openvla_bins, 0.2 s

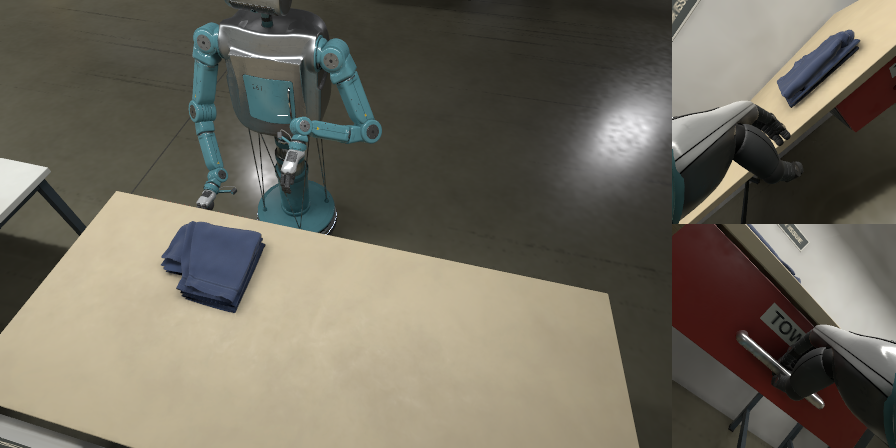R -556 -5 1581, -18 97 15, -17 12 -98, 0, tips 15 37 122, 21 47 122, 5 47 121. L -176 -144 1423, -6 75 66, 23 -63 74, 40, tips 15 -20 124, 21 -74 125, 4 -74 125. Base. Camera 1951, 1 -60 -80

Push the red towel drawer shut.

128 129 127 128 128 128 0 128 128 128 128 129 128 128 128 128 128 128 128 128 128 128 106 128 128 128 128 128 128 128 128 128 128 128 128
